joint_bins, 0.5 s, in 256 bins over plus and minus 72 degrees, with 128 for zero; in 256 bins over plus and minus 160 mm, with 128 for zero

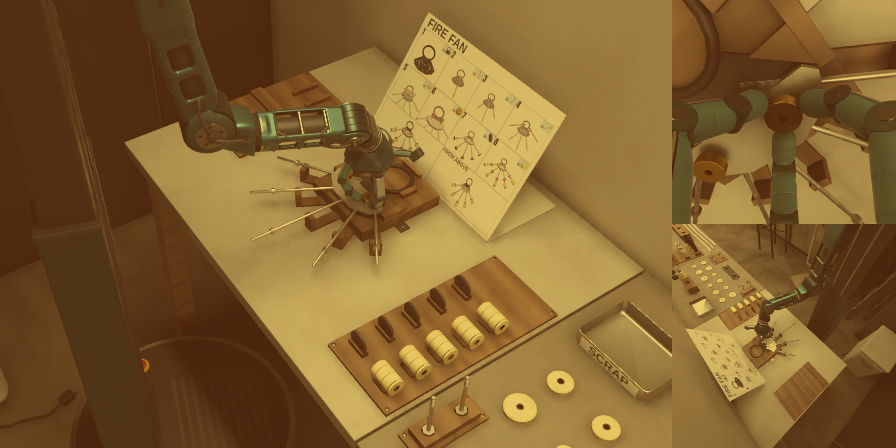R joints -1 3 80 29 -54 131, 446 46 65, 0 0 -100, -78 -62 0, 26, tips 0 -22 151, 19 11 151, -18 10 151. Torso joints 844. Base. Camera 14 -1200 1324, 20 67 -71, 96 -27 1

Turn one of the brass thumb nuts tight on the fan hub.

133 152 95 139 66 30 49 128 127 129 129 129 128 126 128 129 128 128 128 128
